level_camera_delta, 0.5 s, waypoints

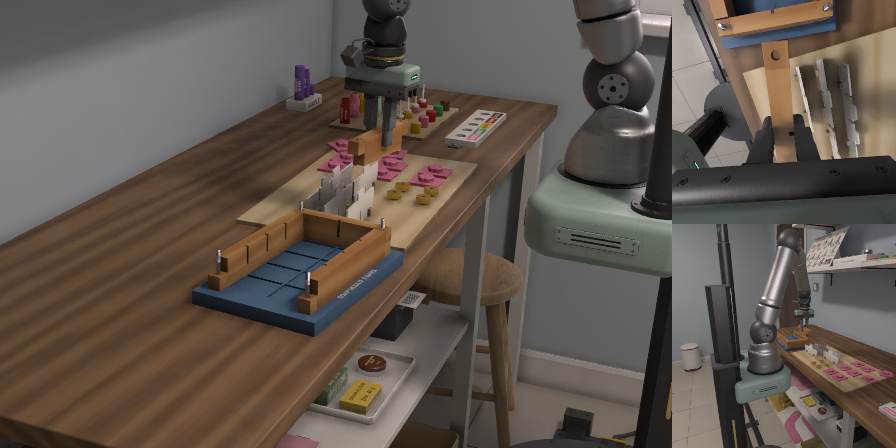R 86 468 1628, 0 100 0, -85 0 52, 19. Base. Camera 639, 1 36 93, 100 -4 0

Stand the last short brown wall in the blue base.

R430500370500569500481 B500500500
